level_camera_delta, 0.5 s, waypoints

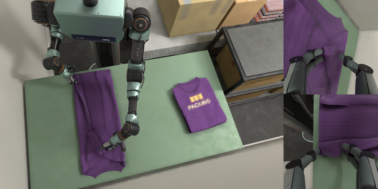R -348 1323 572, 34 94 5, 28 -5 -96, 55, tips 0 -37 146, 12 36 147, -12 34 147. L -114 1309 110, -63 68 -39, -64 -73 -25, 42, tips 0 30 145, 12 -29 147, -12 -29 147. Base. Camera 1364, 7 94 33, 100 -8 0

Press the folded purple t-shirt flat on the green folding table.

R484482495500500502501t500500500i500501500m500502500 L513486510489512481500t500500500i500500500m500500500 B500500500
